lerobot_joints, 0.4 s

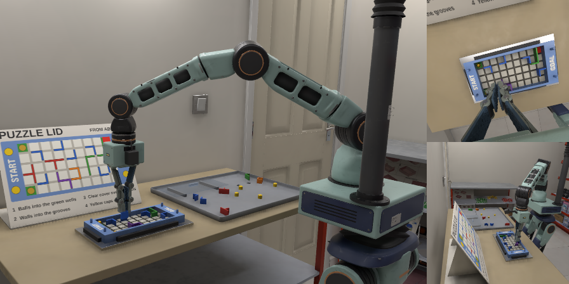R joints -56 56 -13 62 11 63 43, 448 486 84, 1 -1 -100, 1 -100 1, 3. Torso joints 423. Base. Camera -516 1041 459, 73 -67 -17, -67 -74 3
{"j1.pos": -56.2, "j2.pos": 55.8, "j3.pos": -13.0, "j4.pos": 62.3, "j5.pos": 11.1, "j6.pos": 63.1, "j7.pos": 43.0, "grip.pos": 2, "t1.pos": 422.6, "forward.pos": 0.0, "left.pos": 0.0, "turn_left.pos": 0.0}

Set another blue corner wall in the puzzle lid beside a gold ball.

{"j1.pos": -56.5, "j2.pos": 57.6, "j3.pos": -12.8, "j4.pos": 60.8, "j5.pos": 11.5, "j6.pos": 62.3, "j7.pos": 44.2, "grip.pos": 0, "t1.pos": 422.6, "forward.pos": -0.2, "left.pos": -0.1, "turn_left.pos": 0.0}
